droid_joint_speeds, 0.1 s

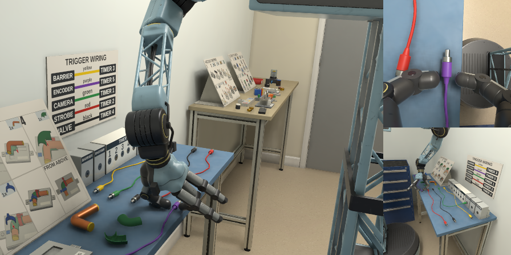R joints 32 101 34 118 60 -76 102, 368 -35 867, -12 -46 -88, -99 3 11, 21, tips 0 -23 156, 30 125 157, 0 22 160, -30 125 156. Torso joints 916. Camera 48 921 1350, 28 -93 -25, -95 -30 6

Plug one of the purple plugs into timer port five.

[0.00, 0.00, 0.00, 0.00, 0.00, 0.00, 0.00, 0.85, 0.000, 0.000, 0.000, 0.000, 0.000, 0.000, 0.000, 0.000, 0.000, 0.000, 0.000, 0.000, 0.000]
